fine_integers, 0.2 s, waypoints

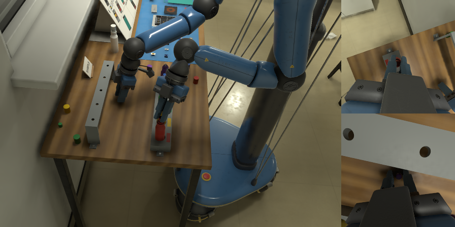R 499 96 18, 24 10 -97, 39 -92 0, 26. L 334 296 142, 26 44 -86, 87 -50 1, 13. Base. Camera 336 959 891, -3 -67 -74, -100 -4 8
49859,9627,1800,-30034,-6048,-3936,2574,33414,29550,14230,-24245,-14101,-6729,1273,0,0,0

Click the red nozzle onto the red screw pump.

49940,9658,1705,-30030,-6108,-4045,0,33367,29669,13537,-24383,-14025,-6471,0,-83,1,1
